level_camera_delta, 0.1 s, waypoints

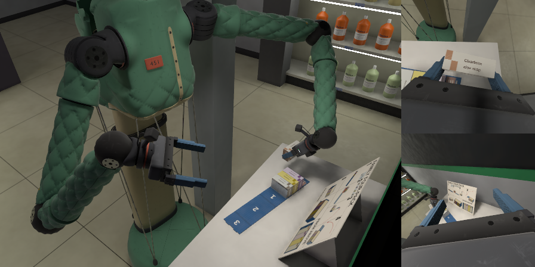R -19 556 589, 96 29 3, 2 2 -100, 110. L 374 987 1114, -39 77 51, 79 0 62, 88. Base. Camera 1937, -2 62 79, 100 4 0

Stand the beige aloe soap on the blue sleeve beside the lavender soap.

R499500500500500500500 L503499493500478500487 B500500500
